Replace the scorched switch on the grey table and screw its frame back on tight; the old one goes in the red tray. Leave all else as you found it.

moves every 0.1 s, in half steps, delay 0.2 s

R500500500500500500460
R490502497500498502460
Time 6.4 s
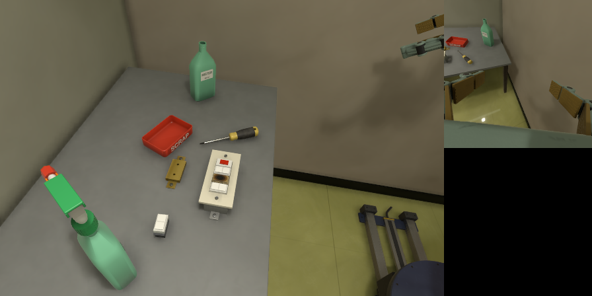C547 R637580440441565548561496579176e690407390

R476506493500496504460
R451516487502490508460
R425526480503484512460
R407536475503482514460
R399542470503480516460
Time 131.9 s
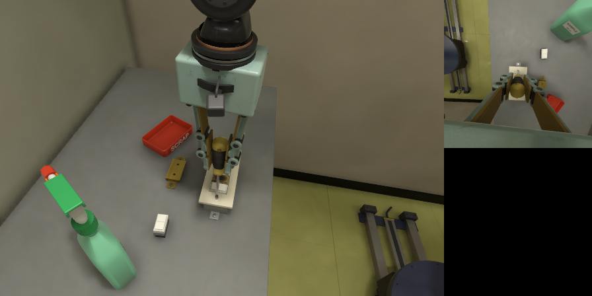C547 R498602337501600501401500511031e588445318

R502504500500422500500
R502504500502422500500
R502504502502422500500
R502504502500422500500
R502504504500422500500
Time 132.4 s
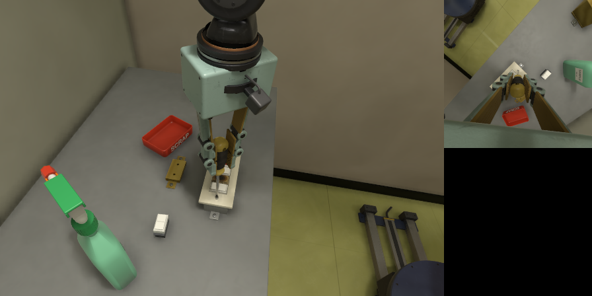C547 R498602337500600502419501441031e588444318

R502504502500422500500
R502504502502424500500
R502504502502424500500
R502504502500424500500
R500504504500424500500
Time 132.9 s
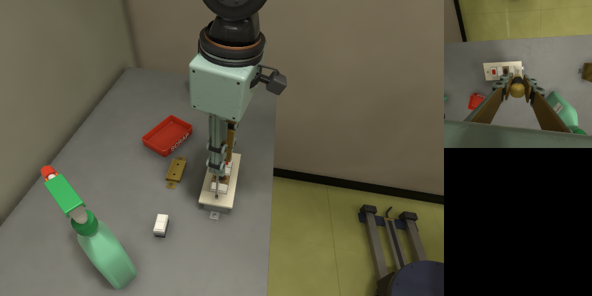C547 R499602338498600501479501402031e589443318

R500504504500424500500
R500504502500424500500
R498504502500422500500
R498504504500422500500
R498504504500424500500
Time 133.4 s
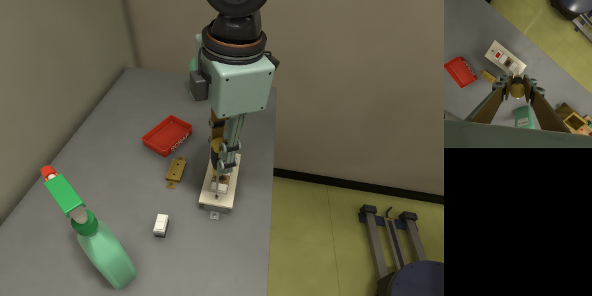C547 R499602339498600500549501413031e589443320

R498504502500424500500
R498504502500424500500
R498504502500424500500
R498504502500426500500
R498504500500438500500
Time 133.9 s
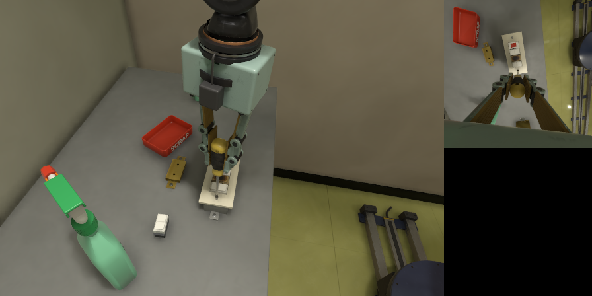C547 R498602339499600499594500467031e589444320

R500504500500456500500
R500502500500478500500
hold
R500504502500500500500
hold
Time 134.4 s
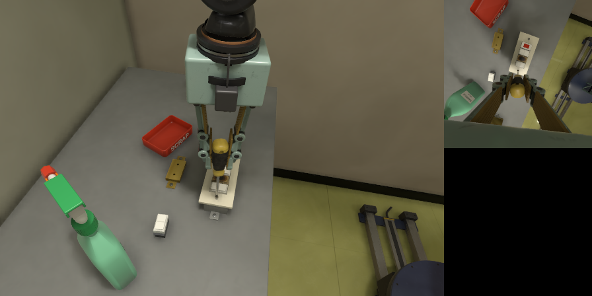C547 R498602339499600499600501501031e589444320

R500502500
R500496500
R500490502500502500500
R504478508498510502500
R507470518494522506500
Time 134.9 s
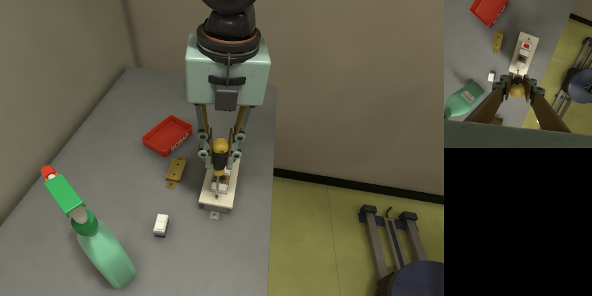C547 R498602339499600499600501501031e589444320

R512472531487540509500
R516478543483554513500
R517486549479562513500
R517490551477566513500
R515496551477568509500
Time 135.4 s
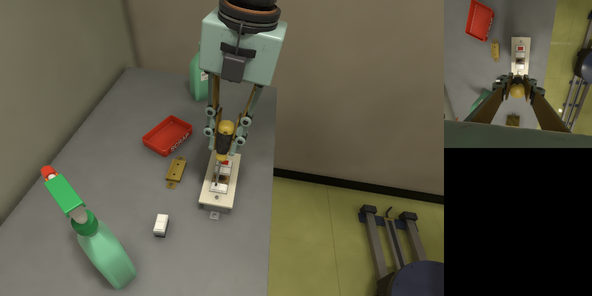C547 R501596348488599490592507461031e597436330

R515500549478568507500
R513500547478568505500
R511500547478568503500
R509504547476566501500
R509508547474564501500
